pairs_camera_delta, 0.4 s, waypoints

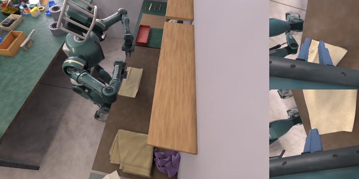R -116 -74 1258, 0 53 85, 98 16 -10, 0. L -61 -326 1415, -4 52 85, 98 17 -6, 22. Base. Camera 1929, 0 -53 -85

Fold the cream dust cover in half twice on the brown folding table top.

R: position x=+8 y=-27 z=+19 rotation rx=+1.8 ry=+9.1 rz=+12.7 grip=+40 | L: position x=+48 y=+20 z=-11 rotation rx=-0.5 ry=+10.1 rz=+14.9 grip=+19
